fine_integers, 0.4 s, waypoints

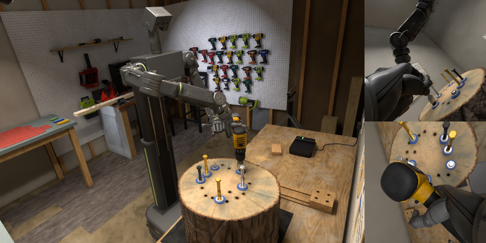R 652 -42 1103, 81 45 -38, -19 -41 -89, 27, tips 28 20 94, 18 81 101, 5 37 76, -8 30 70, -25 43 68. L 482 -36 1044, 54 -62 -57, -38 43 -82, 0, tips 29 -55 86, 17 -35 54, 5 -34 54, -8 -32 49, -18 -32 46. Base. Camera 1113 -817 1566, -69 61 -38, 70 71 -12
65207,-4174,110325,-19044,8008,-8585,2676,2789,1983,9443,1806,8094,10069,462,3745,7577,-817,2979,6975,-2461,4278,6781,48184,-3646,104358,-8977,23629,-12359,0,2906,-5473,8583,1733,-3495,5366,488,-3364,5398,-827,-3192,4936,-1781,-3163,4611,0,0,0

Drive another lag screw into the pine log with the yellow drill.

64935,-4193,110109,-19213,8173,-8354,1204,2519,6972,7220,1860,7232,10244,462,3225,6051,-916,3553,3858,-1820,3274,3791,48322,-3449,103863,-8978,23624,-12353,0,2858,-5519,8558,1736,-3487,5356,491,-3366,5393,-833,-3176,4970,-1880,-3163,4611,6,-3,2
